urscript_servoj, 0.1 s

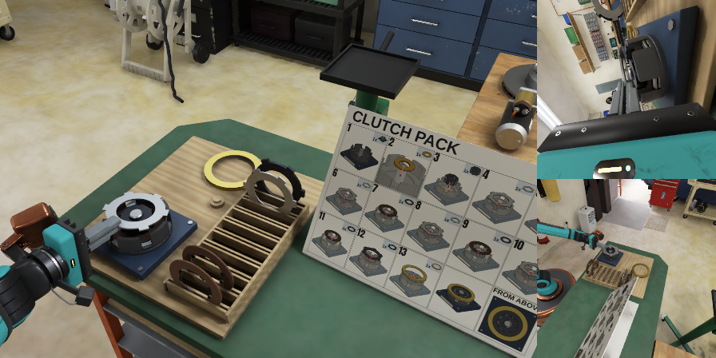R joints -46 -14 130 -105 46 28, 570 300 996, 99 2 -14, -14 0 -99, 3. Base. Camera 239 -284 1629, 62 44 -65, 57 -82 -1
servoj([-0.7977, -0.2478, 2.2688, -1.8255, 0.7993, 0.4945])
rq_move(249)
set_base([0.000, 0.000, 0.0000])

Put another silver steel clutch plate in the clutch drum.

servoj([-0.7953, -0.2478, 2.2816, -1.8516, 0.7954, 0.5238])
rq_move(255)
